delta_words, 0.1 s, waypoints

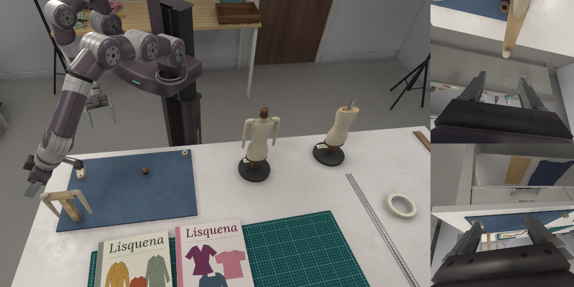R -513 881 945, 24 74 -63, 93 0 36, 92. L -564 726 503, -63 77 -8, 14 1 -99, 69. Base. Camera 975, 1 73 68, 100 -1 0

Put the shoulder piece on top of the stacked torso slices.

R left 4 down 1 near 12 close 36 L right 4 down 7 tipaway 0 close 33 B500500500
